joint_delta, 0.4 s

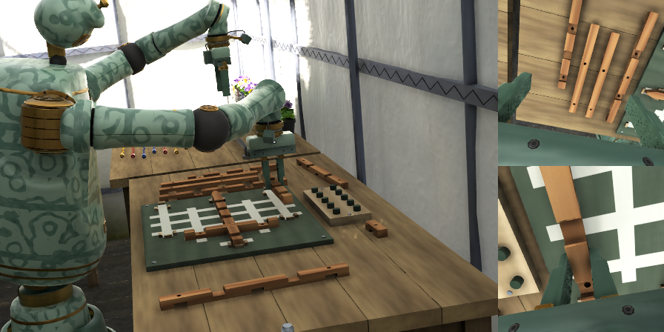R joints 92 2 -80 64 -142 115 110, 574 11 55, 0 0 -100, -100 -3 0, 21. L joints 121 60 -86 89 153 -141 -94, 517 385 251, 0 0 -100, 1 -100 0, 110. Torso joints 235. Base. Camera 277 -1741 515, 13 97 -23, 98 -16 -10

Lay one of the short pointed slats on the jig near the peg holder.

R485469500460491479513479 L500500500500501500500500 B500500500
